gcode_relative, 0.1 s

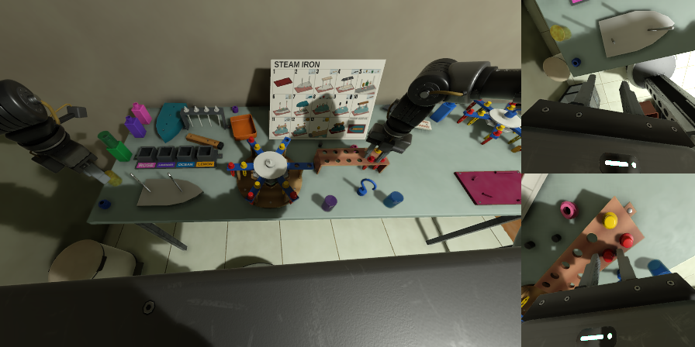R 508 -435 905, 0 0 -100, -54 -84 0, 30. L 409 399 1033, 0 0 -100, -48 -87 0, 44. Base. Camera 120 -5 1448, 54 -4 -84, -7 -100 0

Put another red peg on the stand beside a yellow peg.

G4 P0
